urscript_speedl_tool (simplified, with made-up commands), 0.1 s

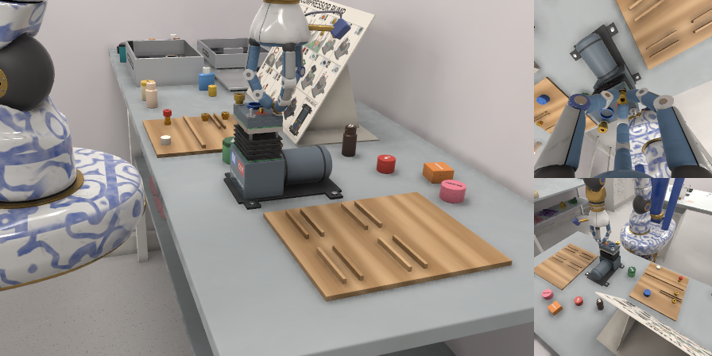R 24 240 853, 0 100 -1, -66 0 -75, 12, tips 0 -14 146, 11 8 146, -12 7 146. Base. Camera 406, 1 40 92, 100 -3 0

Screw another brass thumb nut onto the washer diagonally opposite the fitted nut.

speedl(in_tool([0.005, 0.002, -0.001, 0.00, 0.00, -0.26]), a=5)
rq_move(255)
set_thumb([0.000, -0.044, 0.025])
set_index([0.051, 0.030, 0.030])
set_middle([-0.050, 0.040, 0.036])
set_base([0.000, 0.000, 0.00])
